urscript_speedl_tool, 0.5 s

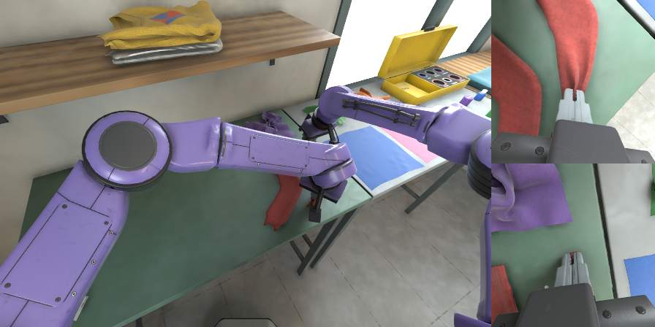R 207 501 548, -13 95 29, 91 0 42, 4. L 200 501 335, 18 94 29, 84 0 -54, 4. Base. Head 0 48. Camera 519, 0 74 67, 100 0 0

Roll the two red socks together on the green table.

speedl(in_tool([0.001, -0.026, -0.073, 0.00, 0.17, 0.00]), a=5) # right
rq_move(242) # right
speedl(in_tool([-0.008, 0.003, -0.076, 0.00, 0.00, 0.00]), a=5) # left
rq_move(246) # left
set_base([0.000, 0.000, 0.000])
set_head([0.00, 0.00])
